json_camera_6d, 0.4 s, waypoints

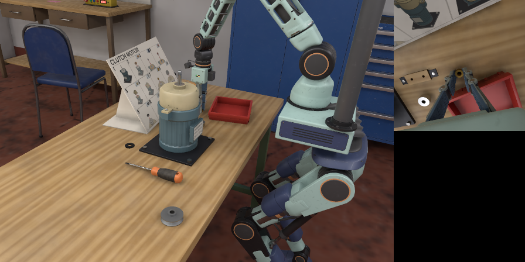R 17 -105 1456, -4 89 46, 42 -41 81, 22. Base. Camera 606, 4 -88 -46
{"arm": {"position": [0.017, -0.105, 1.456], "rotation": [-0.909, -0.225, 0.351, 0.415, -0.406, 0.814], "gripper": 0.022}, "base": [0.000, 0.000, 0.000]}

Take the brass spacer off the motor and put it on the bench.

{"arm": {"position": [0.017, -0.103, 1.456], "rotation": [-0.909, -0.225, 0.351, 0.415, -0.406, 0.814], "gripper": 0.037}, "base": [0.000, 0.000, 0.000]}
